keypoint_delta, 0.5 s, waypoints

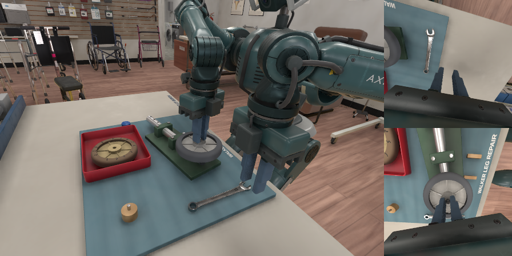R 34 275 454, 0 100 0, 72 0 69, 12. L 120 248 269, 0 100 0, 46 0 -89, 22. Base. Camera 382, 2 48 87, 100 -5 0

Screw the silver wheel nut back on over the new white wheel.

R500499500492500493508500506 L500500500 B500500500
